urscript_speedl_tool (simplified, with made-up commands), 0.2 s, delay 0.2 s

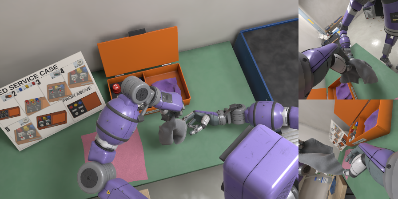R 126 1195 408, -70 -11 -71, -70 29 65, 28, tips 15 26 124, 24 68 126, 7 69 125, -10 40 66. L 54 1018 402, 5 100 0, -100 5 -7, 0, tips 16 -43 122, 21 -57 125, 4 -55 125, -13 -52 122. Base. Camera 1300, -2 91 41, 100 3 0

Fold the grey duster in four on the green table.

right: speedl(in_tool([-0.002, -0.016, 0.056, 0.00, 0.00, 0.00]), a=5)
right: rq_move(181)
right: set_thumb([0.000, 0.000, 0.000])
right: set_index([0.000, 0.000, 0.000])
right: set_middle([0.000, 0.000, 0.000])
right: set_ring([0.000, 0.000, 0.000])
left: speedl(in_tool([0.000, 0.000, 0.000, 0.00, 0.00, 0.00]), a=5)
left: rq_move(255)
left: set_thumb([0.000, 0.000, 0.000])
left: set_index([0.000, 0.000, 0.000])
left: set_middle([0.000, 0.000, 0.000])
left: set_ring([0.000, 0.000, 0.000])
set_base([0.000, 0.000, 0.00])
